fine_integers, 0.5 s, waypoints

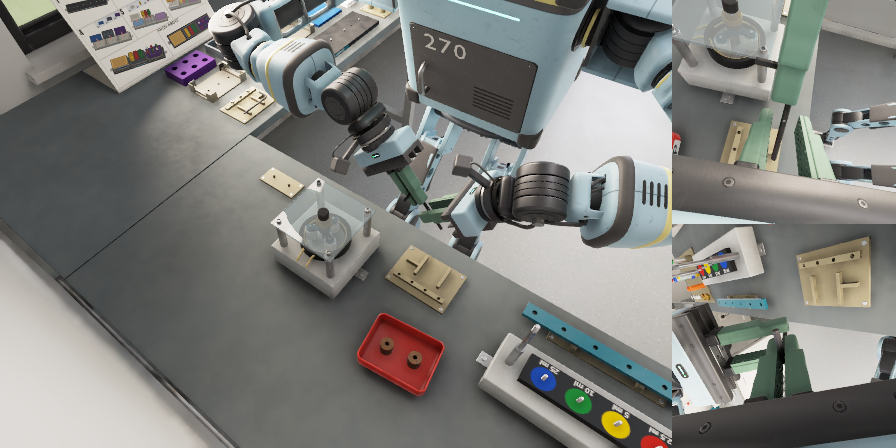R 400 71 190, 1 70 -71, -1 -71 -70, 5. L 395 101 167, -1 -71 -71, -100 1 0, 24. Base. Camera 872 272 781, -46 -38 -80, -60 80 -3
40048,7118,19041,-23595,173,-121,453,39466,10079,16749,17462,-17709,7291,2358,0,0,0

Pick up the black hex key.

40375,6022,19529,-24667,-1876,596,0,39612,13831,19458,17460,-17722,7268,2358,14,5,1
